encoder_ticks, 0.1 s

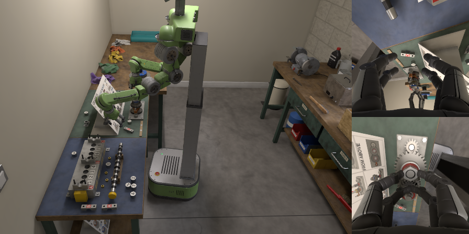R joints -32 -37 63 84 124 143 -39, 339 -33 961, 0 0 -100, -96 -26 0, 23, tips 19 -19 147, 18 20 147, -18 6 143, -18 -4 142. L joints 42 -19 84 31 132 153 -114, 373 373 972, -9 -41 -91, 98 -21 0, 55, tips 19 36 146, 18 -36 146, -18 -35 146, -18 35 147. Torso joints 821. Base. Camera -121 1704 2023, 7 -81 -58, -99 -11 5
1681,1628,2768,3009,3456,3677,1600,23,19,-19,147,18,20,147,-18,6,143,-18,-4,142,2522,1829,3001,2399,3546,3791,750,55,19,36,146,18,-36,146,-18,-35,146,-18,35,147,821,0,0,2048

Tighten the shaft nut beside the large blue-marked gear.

1689,1682,2705,3039,3417,3725,1886,8,19,16,127,18,-28,116,-18,-27,119,-18,28,118,2522,1828,3001,2399,3546,3792,749,55,19,35,146,18,-35,146,-18,-35,146,-18,34,147,821,0,0,2048
